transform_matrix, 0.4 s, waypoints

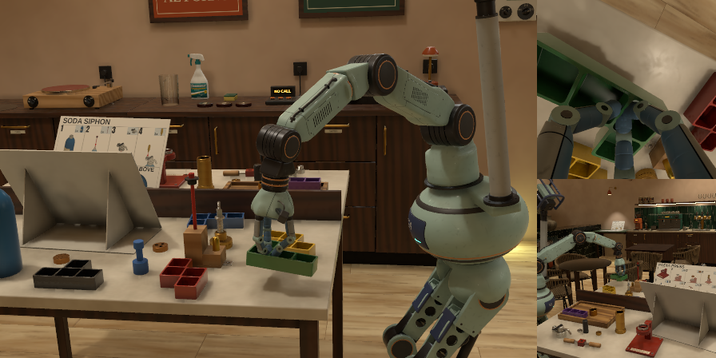R 528 406 935, 13 -1 -99, 92 -36 12, 0, tips 0 -15 145, 5 0 146, -5 -1 146. Base. Camera 629 1776 1493, -8 -96 -27, -100 9 -4
matrix: 0.360 0.924 0.126 0.528 0.932 -0.362 -0.011 0.406 0.035 0.121 -0.992 0.935; gripper: 0.000; thumb: 0.000 -0.015 0.145; index: 0.005 0.000 0.146; middle: -0.005 -0.001 0.146
base: 0.000 0.000 0.000

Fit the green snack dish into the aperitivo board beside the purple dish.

matrix: 0.629 0.758 0.171 0.533 0.760 -0.646 0.071 0.345 0.164 0.085 -0.983 1.025; gripper: 0.025; thumb: 0.000 0.004 0.133; index: -0.024 -0.014 0.121; middle: 0.025 -0.015 0.120
